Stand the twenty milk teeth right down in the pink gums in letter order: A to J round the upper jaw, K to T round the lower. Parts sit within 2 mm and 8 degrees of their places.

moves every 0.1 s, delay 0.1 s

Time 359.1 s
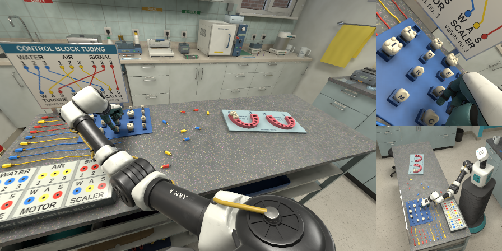C539 R419614385517599504472501596021t515522625i515572625m507544574r490540566l479539559e469592304 E454535

R500503499t500505500i500495500
Rt500504500i500495500
Rt500505500i500495500
Rt500505500i500495500
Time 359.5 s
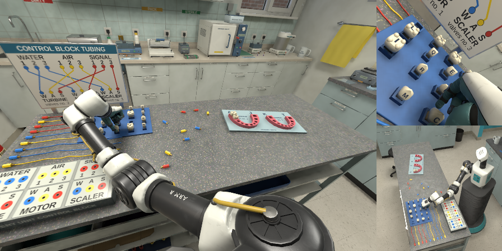C539 R419616385517599504472500596012t515528625i515566625m507544574r490540566l479539559e469593304 E454535

Rt500505500i500495500
Rt500501500i500499500
Rt501506498i501494498r500500499
Rt501512496i502488496m500500497r500500497l500500498
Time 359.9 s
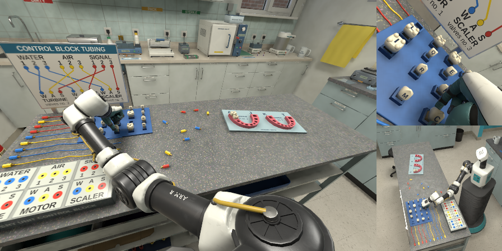C539 R419615385517599504472500596010t515529625i515564626m507544574r490540566l479539559e469593304 E454535

Rt502517495i503484495l501500497
Rt501516495m500500497r500500497
Rt501516495m500500497r500500497l501501497
R500498499m500500497r500500497
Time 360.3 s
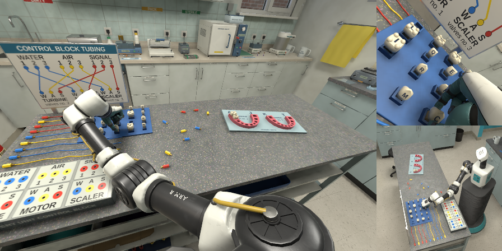C539 R419616385517599504472500596007t515531624i516563625m507544570r490540562l479539556e469593304 E454535

Rm500500497r500500497l500500498
Rm500500497r500500497l500500498
R501495499
R500488499t502516495m500500497r500501498l500501498
